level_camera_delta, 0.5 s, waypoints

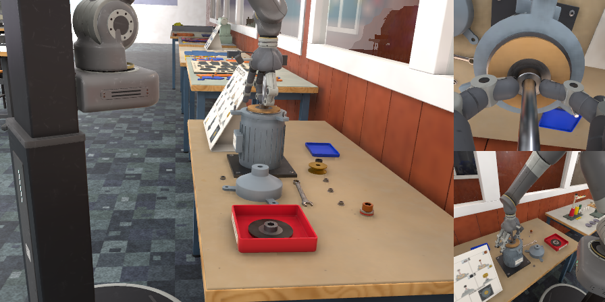R 127 274 1356, 0 100 0, -24 0 97, 21, tips 0 -24 158, 30 100 175, 0 21 160, -30 99 175. Base. Camera 488, 1 31 95, 100 -4 0

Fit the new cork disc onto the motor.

R501501501500500500511t500492500i500503498m500508500r500503498 B500500499
